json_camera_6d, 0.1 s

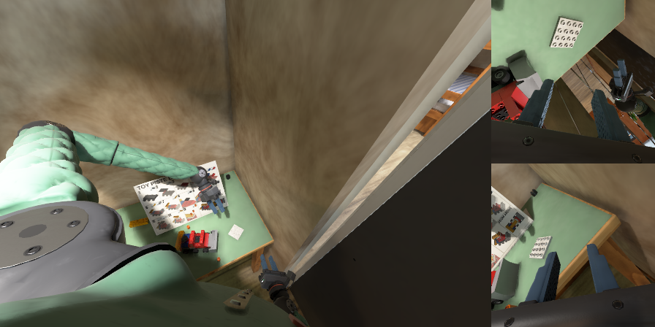R 97 437 750, -18 -37 91, 89 33 31, 35. L -137 240 836, 47 88 9, 73 -33 -60, 48. Base. Head 25 45. Camera 914, 0 -70 -71
{"right": {"position": [0.097, 0.437, 0.750], "rotation": [0.413, -0.870, -0.268, 0.892, 0.327, 0.312], "gripper": 0.035}, "left": {"position": [-0.137, 0.240, 0.836], "rotation": [0.499, -0.350, 0.793, 0.728, -0.327, -0.603], "gripper": 0.048}, "base": [0.000, 0.000, 0.000], "head": [0.437, 0.786]}

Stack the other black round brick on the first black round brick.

{"right": {"position": [0.097, 0.436, 0.750], "rotation": [0.414, -0.870, -0.268, 0.892, 0.327, 0.313], "gripper": 0.035}, "left": {"position": [-0.098, 0.218, 0.858], "rotation": [0.257, -0.334, 0.907, 0.875, -0.318, -0.365], "gripper": 0.048}, "base": [0.000, 0.000, 0.000], "head": [0.434, 0.785]}
